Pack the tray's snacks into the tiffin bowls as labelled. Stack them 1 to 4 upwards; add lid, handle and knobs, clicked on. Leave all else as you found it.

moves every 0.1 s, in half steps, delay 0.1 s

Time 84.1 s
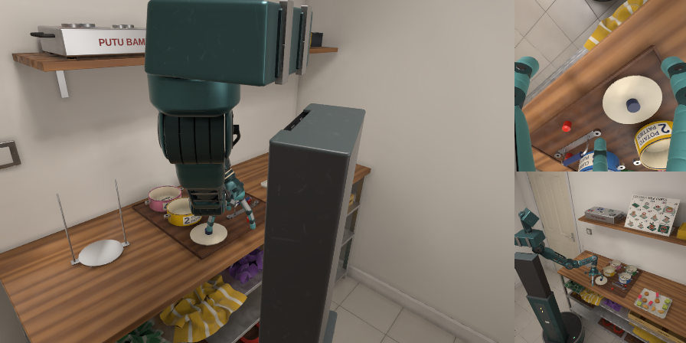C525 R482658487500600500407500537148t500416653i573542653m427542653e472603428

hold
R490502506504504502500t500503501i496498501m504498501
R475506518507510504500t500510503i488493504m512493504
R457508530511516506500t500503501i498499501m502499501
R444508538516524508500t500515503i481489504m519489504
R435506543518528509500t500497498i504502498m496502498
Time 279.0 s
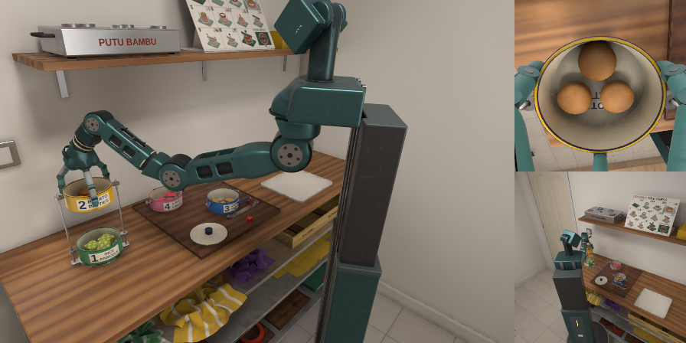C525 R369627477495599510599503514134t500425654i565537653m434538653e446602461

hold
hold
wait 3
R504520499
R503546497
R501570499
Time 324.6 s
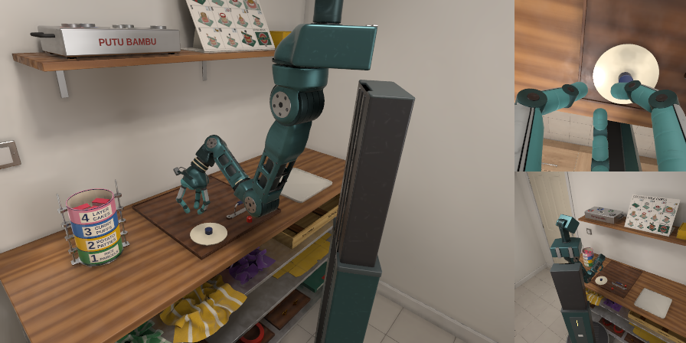C525 R451657500495600493589507544031t500474652i520511651m480511651e509625465

R540536523497500500500
R520520511
hold
R500500500
hold
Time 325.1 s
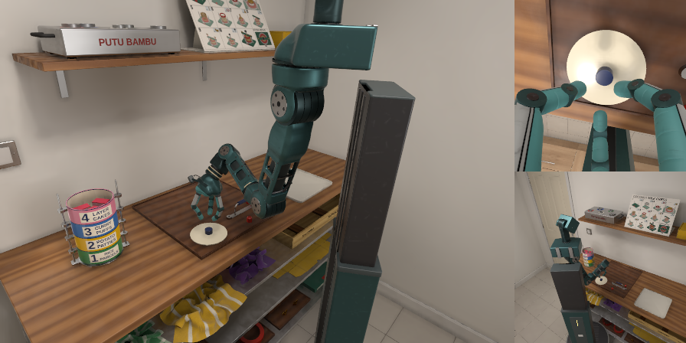C525 R460666505496599490589508544039t500472653i524514652m476514652e513626465

R500502500
R499522501
R499542501
R499552501
R499554501
R500552500
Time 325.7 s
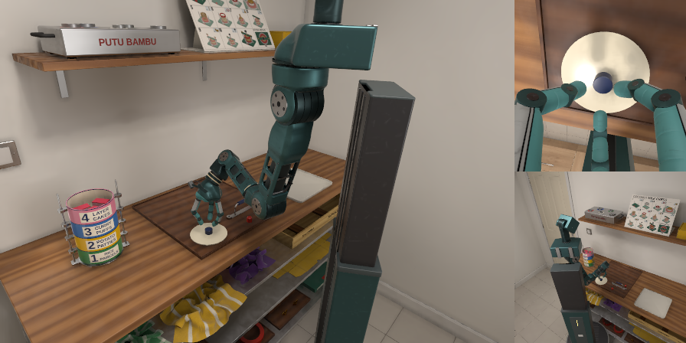C525 R460673506496599490589508544039t500472653i524514652m476514652e513627464

R500544500
R500524500
hold
hold
Rt500503500i499500501m502499500
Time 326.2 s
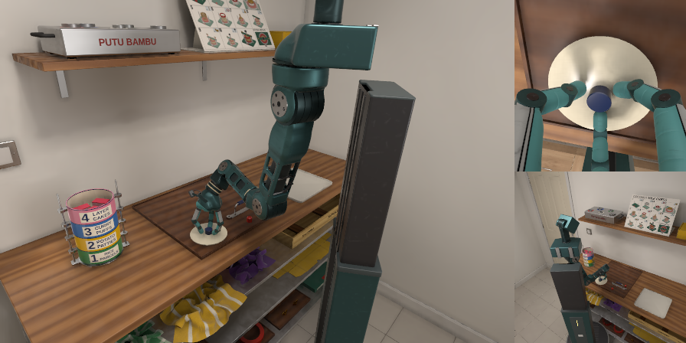C525 R460682506496599491589508544038t500472653i523513652m476514652e514627463

Rt500505500i497498501m504498500
Rt500505500
R500504497499500499500t500505500i497498501m504498500
Rt500505500i496498500m504498500
Rt500503500m499500500
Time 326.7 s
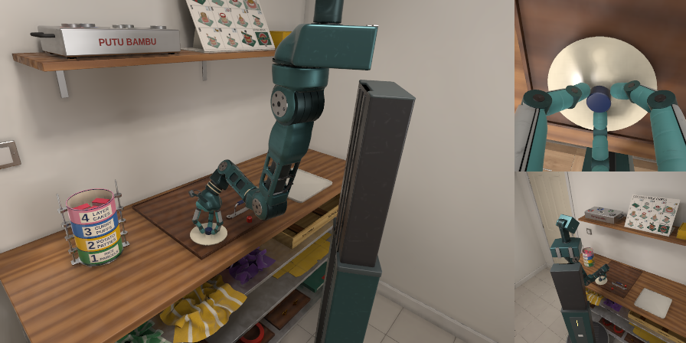C525 R460682506496600491589508544028t500478653i519511652m479512653e513627464

Rt500500499i496498501
Rt500503499i499500500m502499499
Rt500511496i491495496m514492495
Rt500519492i482490489m523486488
Rt500523488i476486484m528484483
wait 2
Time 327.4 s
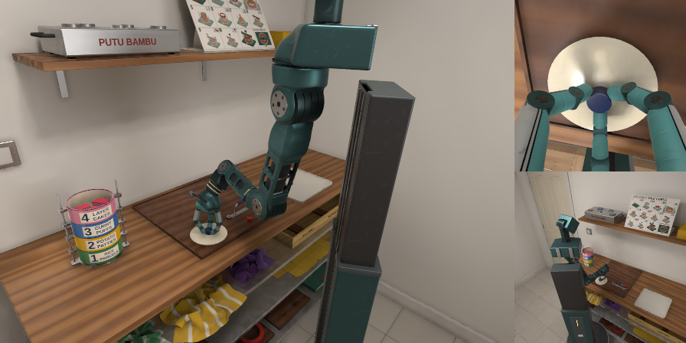C525 R460682506496599491589508544023t500481652i516509651m481511652e513627464

R501474499
R501444499
R497412500
R492396500500502500500
R476392504500506500500
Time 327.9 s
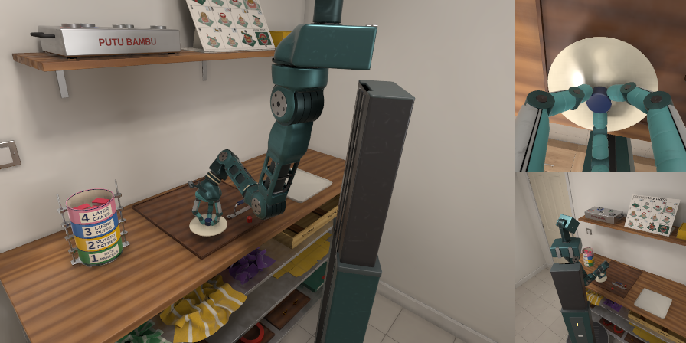C525 R459669506496599491589508544023t500481652i516509651m481511652e513627464

R458396508500510500500
R446402517499512499500
R442408524499514499500
R438410528500516500500
R433416530499514501500
